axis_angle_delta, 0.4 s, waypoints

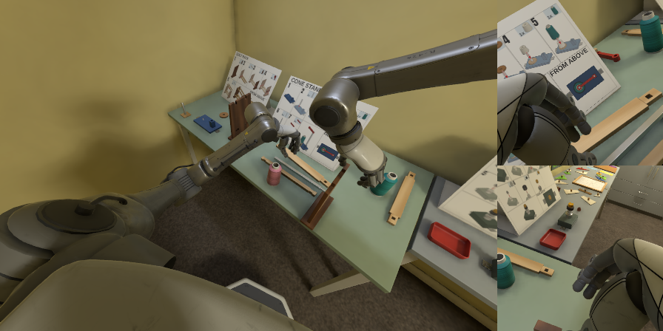R 535 -122 240, 35 -8 -93, -37 -93 -5, 48, tips 13 19 134, 25 83 135, 6 83 135, -11 83 131. L 663 75 113, 0 -21 -98, -77 62 -14, 21, tips 15 -32 134, 25 -69 135, 6 -70 135, -11 -70 131. Base. Head 23 49. Camera 128 32 612, 60 26 -75, 39 -92 0

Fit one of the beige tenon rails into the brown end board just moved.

right position: 3.0 -3.0 0.0; rotation: 0.66 0.71 0.23 5.0; gripper: 4.8; thumb: 0.0 0.0 0.0; index: 0.0 0.0 0.0; middle: 0.0 -0.1 0.0; ring: 0.0 0.0 0.0
left position: 2.1 -1.8 -2.3; rotation: 0.74 -0.11 0.66 2.5; gripper: 3.5; thumb: -0.1 0.8 0.0; index: 0.0 -0.8 0.0; middle: 0.0 -0.8 0.0; ring: 0.0 -0.8 0.0
base: 0.0 0.0 0.0
